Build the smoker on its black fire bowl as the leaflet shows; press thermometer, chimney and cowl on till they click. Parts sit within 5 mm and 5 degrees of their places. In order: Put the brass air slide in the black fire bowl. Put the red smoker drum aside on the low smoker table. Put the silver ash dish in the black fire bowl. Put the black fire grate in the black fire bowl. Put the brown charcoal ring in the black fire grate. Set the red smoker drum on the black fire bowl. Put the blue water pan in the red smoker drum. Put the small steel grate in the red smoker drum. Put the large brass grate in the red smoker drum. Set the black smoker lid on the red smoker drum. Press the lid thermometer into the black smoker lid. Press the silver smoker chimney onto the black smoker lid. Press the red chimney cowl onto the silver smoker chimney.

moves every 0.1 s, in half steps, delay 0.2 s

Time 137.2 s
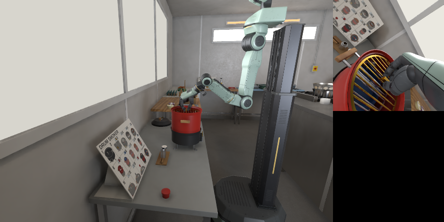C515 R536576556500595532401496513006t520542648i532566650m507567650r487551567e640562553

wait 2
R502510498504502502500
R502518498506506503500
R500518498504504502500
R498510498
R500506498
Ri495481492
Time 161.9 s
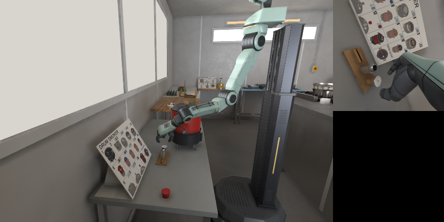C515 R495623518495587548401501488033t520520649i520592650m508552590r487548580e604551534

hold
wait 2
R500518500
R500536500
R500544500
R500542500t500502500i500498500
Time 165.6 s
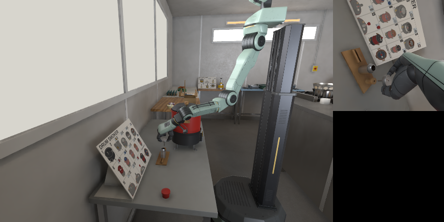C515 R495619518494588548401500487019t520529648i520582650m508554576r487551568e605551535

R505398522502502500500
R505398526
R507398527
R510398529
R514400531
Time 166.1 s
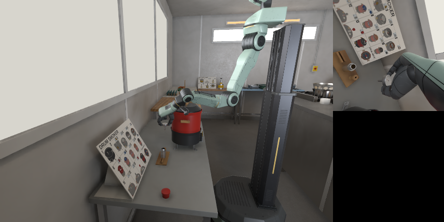C515 R497591524493588548401499488019t520529648i520582650m508554576r487551567e608554538

R518402536
R525404541
R534410548
R543418553
R551430558500500498500
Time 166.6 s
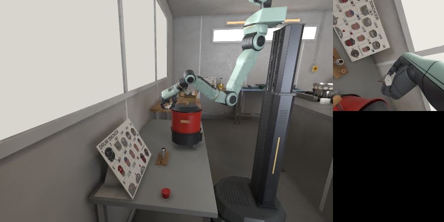C515 R501567533493588548401499488019t520529648i520582650m508554576r487551567e607553540

R560440561
R568458566502500498500
R575474568
R579490567
R578502565502500498500
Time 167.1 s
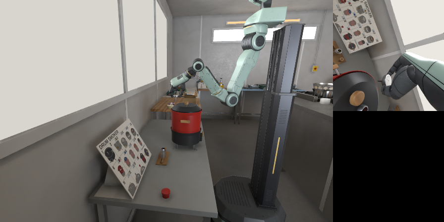C515 R519549551492588548401499486019t520529648i520582650m508554576r487551567e611556545

R567512558
R554514548
R534512532
R518510520
R507506509
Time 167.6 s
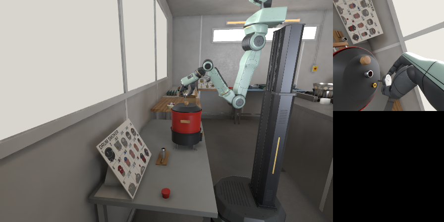C515 R537550566493588548401499486019t520529648i520582650m508554576r487551567e627561552

hold
hold
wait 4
R500502500
R498506502498498502500
R498508504
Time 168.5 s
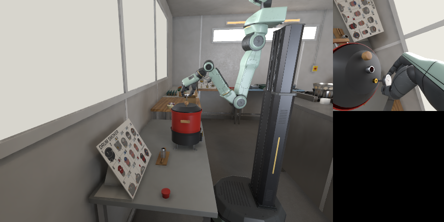C515 R538551568493587548401500486019t520529648i520582650m508554576r487551567e630561553

R500508504498500502500
R500508500
R500510500
R500510500
R500508500
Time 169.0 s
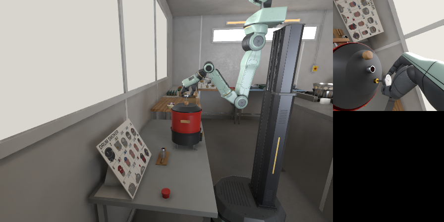C515 R538553568492588547401498486019t520529648i520582650m508554576r487551567e632562554

R500506500
hold
hold
hold
R500510500500498500500
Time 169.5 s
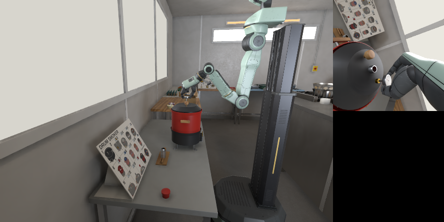C515 R538555568492588547401498486019t520529648i520582650m508554576r487551567e634562554

R500522500
R500526500
R500526500t505520495
R500522502
R500524502
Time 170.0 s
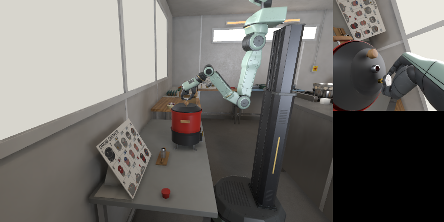C515 R538558568491588547401498485019t518530648i520582650m508554576r487551567e637562554

R498524502500500498500
R498520502
R500518502
R500516502
hold
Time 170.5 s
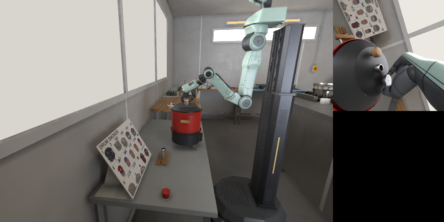C515 R538562568491588547401498485019t519529648i520582650m508554576r487551567e640562554

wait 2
R498508504t502510498i501490498
R498500504t500501500i500500501
Rt500499500i500501500
R500502502
Rt500499500i500500499
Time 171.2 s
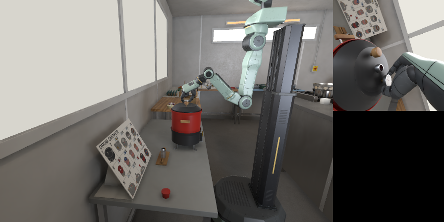C515 R538562568491588547401498485021t519529648i520583650m508554576r487551567e640562554

Ri500501500
Rt500495500i500505500m500500501r500500501
Rt501494500i500507500m500499506r500498506
Rm500500507r500499506
Ri500502500m500500507r500499507
